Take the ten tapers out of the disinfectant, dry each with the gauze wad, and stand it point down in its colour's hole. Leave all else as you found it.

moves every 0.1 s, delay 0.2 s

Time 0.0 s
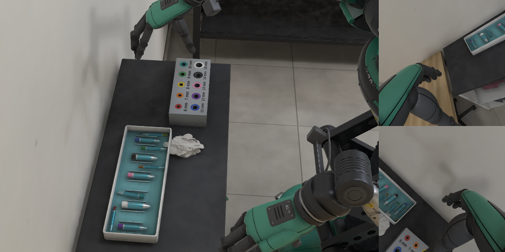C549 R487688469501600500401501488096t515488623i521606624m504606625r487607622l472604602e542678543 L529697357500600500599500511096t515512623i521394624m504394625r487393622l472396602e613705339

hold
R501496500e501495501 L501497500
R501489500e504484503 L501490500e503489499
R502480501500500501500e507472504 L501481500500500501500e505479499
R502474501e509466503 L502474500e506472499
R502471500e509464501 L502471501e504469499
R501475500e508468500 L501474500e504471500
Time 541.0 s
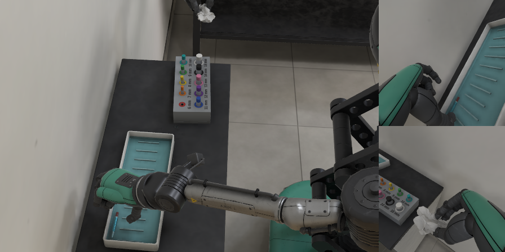C549 R507711538506593463401500484009t513528626i525554626m507551627r490543557l478542551e605644587 L462728397471596500577523440041t515493621i515417618m507457575r490460566l479461559e566658349

Li500502498
Lt500497498
Li501504500m500500499
Lt500496499i501506499m500500498r500500498l500500499
Lt500499500i500501500m499500500r499500500l501500500
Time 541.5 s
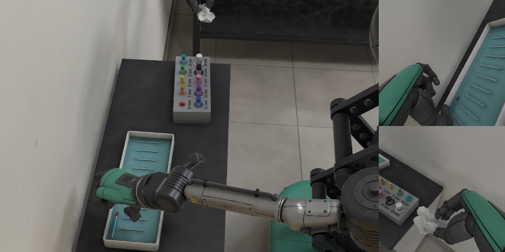C549 R507711538506593463401500484009t513528626i525554626m507551627r490543557l478542551e605644587 L462728397471596500577523440026t516482607i516425607m507457575r490460566l479461559e566658349

Lm500500501l500500501
Li499497501r500500501
L500500500
L499501501500499499500i500499500
L497503501500499496500
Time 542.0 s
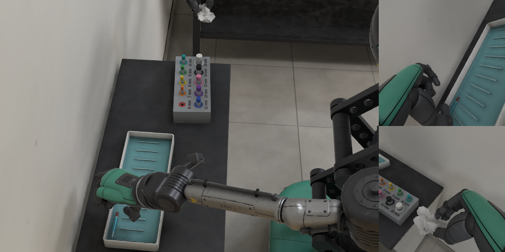C549 R507711538506593463401500484009t513528626i525554626m507551627r490543557l478542551e605644587 L462728397471596500577523440024t516481607i516426608m506457574r490460566l478461560e566658349

L496504500500500493500
L494504499500500492500
L494504500501499491500e487499511
L494505501501499491500
L494504501500500491500
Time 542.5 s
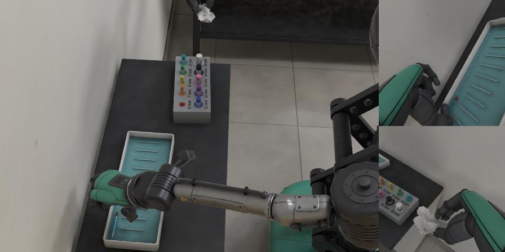C549 R507711538506593463401500484009t513528626i525554626m507551627r490543557l478542551e605644587 L461730397480598500579516441025t516481607i516425607m507457575r490460566l478461560e563659352

L495505501500500491500
L494505500500499492500
L496504500500499493500
L497502500500500495500
L498501500
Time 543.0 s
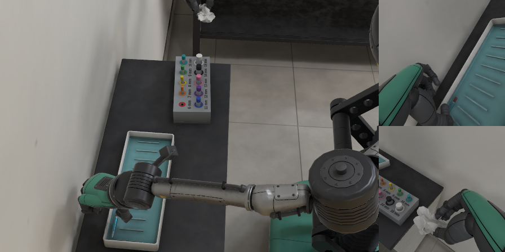C549 R507711538506593463401500484009t513528626i525554626m507551627r490543557l478542551e605644587 L458733398496600500581503442025t516481607i516425607m507457575r490460566l478461560e556660359

hold
hold
L500500500
L501504500
L501509500500500499500
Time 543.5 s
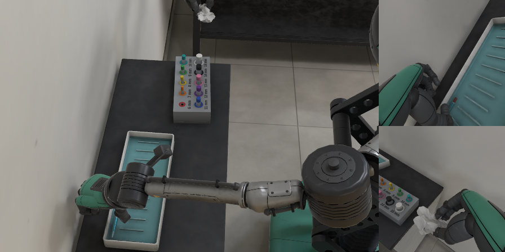C549 R507711538506593463401500484009t513528626i525554626m507551627r490543557l478542551e605644587 L458733398499600500581501442025t516481607i516425607m507457575r490460566l478461560e554660361

L501512499
L500513499
L500512500
L500510500
L501507500
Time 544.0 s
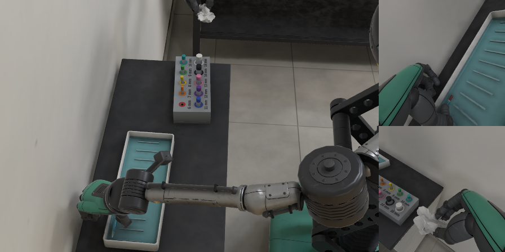C549 R507711538506593463401500484009t513528626i525554626m507551627r490543557l478542551e605644587 L458738398500600500581500442025t516481607i516425607m507457575r490460566l478461560e554663363

L500504500
L500502500
hold
hold
L500500500
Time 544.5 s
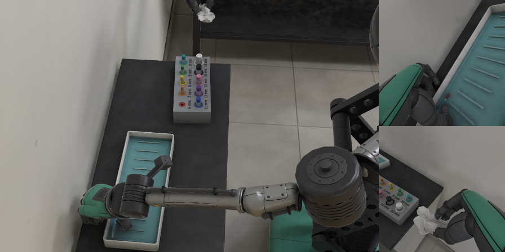C549 R507711538506593463401500484009t513528626i525554626m507551627r490543557l478542551e605644587 L458741397500600500581500442025t516481607i516425607m507457575r490460566l478461560e553665364

hold
hold
hold
hold
L500501500
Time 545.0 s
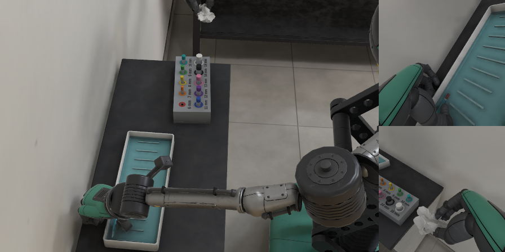C549 R507711538506593463401500484009t513528626i525554626m507551627r490543557l478542551e605644587 L458742397500600500581500442025t516481607i516425607m507457575r490460566l478461560e553665364

hold
hold
L500500500
hold
Lt501499499
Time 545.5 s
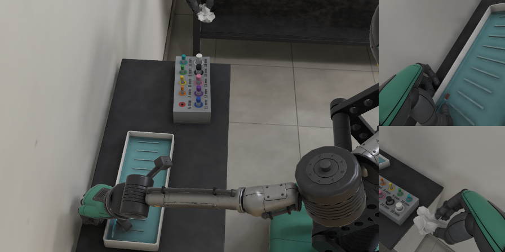C549 R507711538506593463401500484009t513528626i525554626m507551627r490543557l478542551e605644587 L458742398500600500581500442025t516481607i516425607m507457575r490460566l478461560e553665364

hold
hold
hold
hold
hold
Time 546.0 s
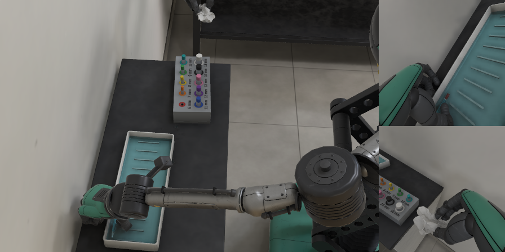C549 R507711538506593463401500484009t513528626i525554626m507551627r490543557l478542551e605644587 L458742398500600500581500442024t517480606i516425607m507457575r490460566l478461560e553665364

Lt501501500
L501500501498500498500
L501501501497500496500
Lt499500500
L500501500499500499500
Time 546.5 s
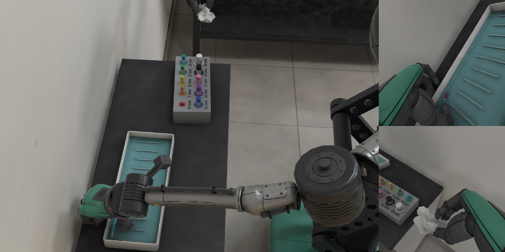C549 R507711538506593463401500484009t513528626i525554626m507551627r490543557l478542551e605644587 L458742398502600499581497442025t518481606i516425607m507457575r490460566l478461560e553665364

hold
hold
Lt500500501
hold
hold
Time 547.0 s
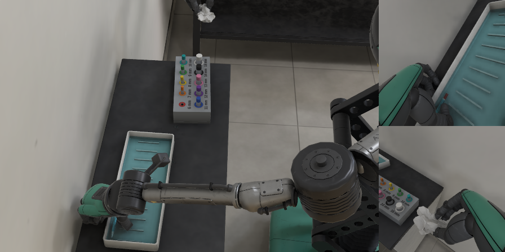C549 R507711538506593463401500484009t513528626i525554626m507551627r490543557l478542551e605644587 L458742398504600497581495442025t517481606i516425607m507457575r490460566l478461560e552664366

Lt500496500i500505500
hold
Lt500496500i500505500
Li500505500
Li500505500
